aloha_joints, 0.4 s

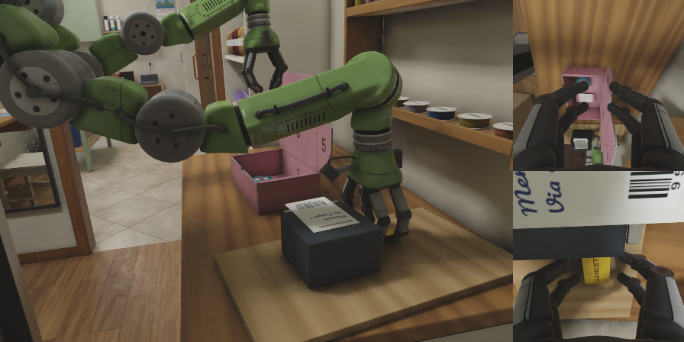R joints 12 26 30 48 137 125 35, 624 -312 874, 7 0 -100, 2 100 0, 60, tips 18 -38 147, 18 38 147, -18 37 147, -18 -38 147. L joints -2 25 80 11 124 153 -59, 601 149 1082, 2 -14 -99, 100 1 1, 29, tips 18 23 147, 18 -22 147, -18 -23 147, -18 23 147. Torso joints 718. Base. Camera 257 -815 1193, 28 90 -32, 95 -32 -6
[-0.027, 0.435, 1.399, 0.195, 2.172, 2.670, -1.025, 0.23, 0.018, 0.023, 0.147, 0.018, -0.022, 0.147, -0.018, -0.023, 0.147, -0.018, 0.023, 0.147, 0.215, 0.445, 0.526, 0.846, 2.396, 2.177, 0.617, 0.47, 0.018, -0.038, 0.147, 0.018, 0.038, 0.147, -0.018, 0.037, 0.147, -0.018, -0.038, 0.147, 0.718, 0.000, 0.000, 0.000]

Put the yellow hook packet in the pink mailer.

[-0.027, 0.437, 1.396, 0.195, 2.172, 2.669, -1.024, 0.24, 0.018, 0.023, 0.147, 0.018, -0.022, 0.147, -0.018, -0.023, 0.147, -0.018, 0.022, 0.147, 0.215, 0.449, 0.508, 0.846, 2.411, 2.151, 0.632, 0.41, 0.018, -0.032, 0.147, 0.018, 0.033, 0.147, -0.018, 0.032, 0.147, -0.018, -0.032, 0.147, 0.718, 0.000, 0.000, 0.000]
